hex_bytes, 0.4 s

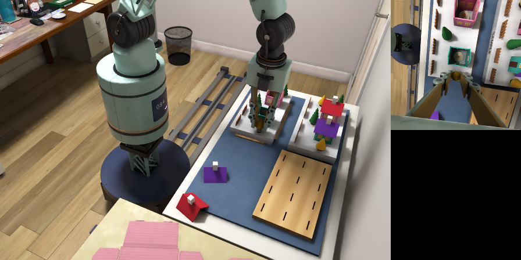R 227 749 903, 0 100 1, 90 0 -43, 30. Camera 1629, 0 66 75, 100 0 0

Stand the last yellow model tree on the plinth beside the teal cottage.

7FB805856800800800D83
